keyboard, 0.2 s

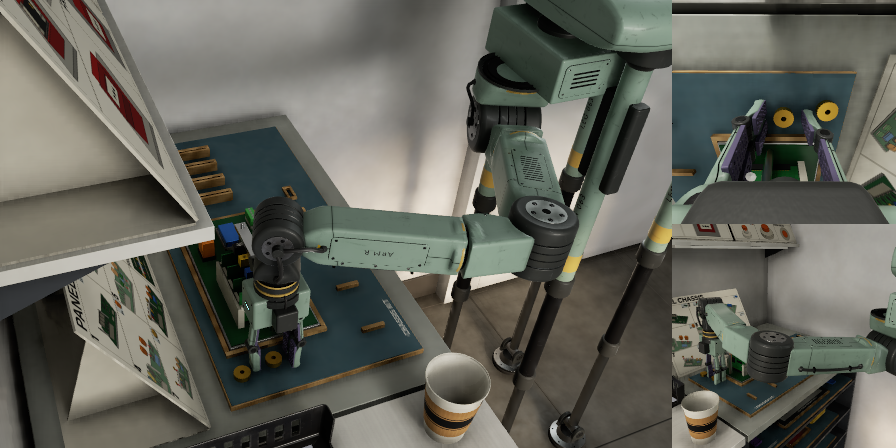R -23 899 755, 0 100 0, -91 0 -40, 45. Base. Camera 932, 5 64 76, 100 -8 0

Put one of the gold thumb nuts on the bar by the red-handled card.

> x40
